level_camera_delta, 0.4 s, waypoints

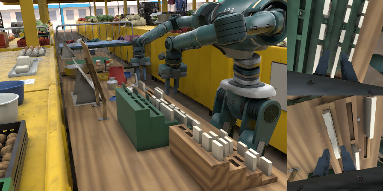R -27 366 1589, 5 99 -16, 95 0 30, 25. L 104 327 1138, -6 98 17, 95 0 30, 25. Base. Camera 516, -1 29 96, 100 5 0

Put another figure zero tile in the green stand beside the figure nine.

R500500500500500500500 L594539387500500500500
